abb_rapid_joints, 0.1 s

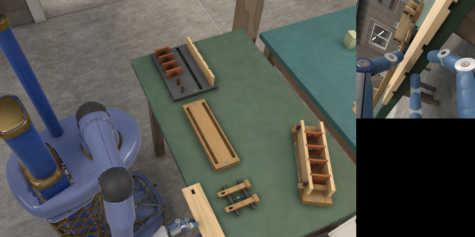R joints 102 69 -10 100 91 99 12, 156 -465 0, 97 -25 0, 0 1 -100, 42, tips 0 -29 146, 26 15 147, -25 14 147. Torso joints 506. Base. Camera -102 -747 1153, 34 48 -81, 81 -59 -1
MoveAbsJ [101.5,68.5,-10.1,100.3,91.1,99.2,11.8], vmax, fine, tool0;
g_MoveTo 42.4;
Set_thumb [0.0,-29.3,146.4];
Set_index [25.5,14.6,146.6];
Set_middle [-25.2,14.3,146.8];
Set_torso [506.3];
Set_base [0.0,0.0,0.0];

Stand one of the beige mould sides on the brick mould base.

MoveAbsJ [101.6,68.1,-7.6,100.4,91.1,96.7,12.1], vmax, fine, tool0;
g_MoveTo 42.7;
Set_thumb [0.0,-29.8,146.0];
Set_index [25.0,14.9,146.7];
Set_middle [-25.4,14.4,146.9];
Set_base [0.0,-0.1,0.0];
